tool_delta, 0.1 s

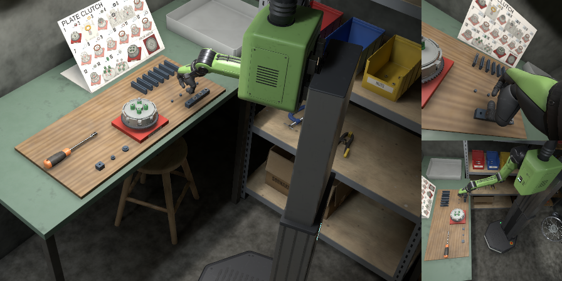R -42 1385 1733, 0 100 0, -56 0 83, 5, tips 17 33 106, 18 61 108, 6 43 74, -10 40 66. Base. Camera 2317, 3 69 73, 100 -4 0

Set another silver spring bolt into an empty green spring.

R465496507500499508499t500499500i500500500m500500500r500500500 B500500500
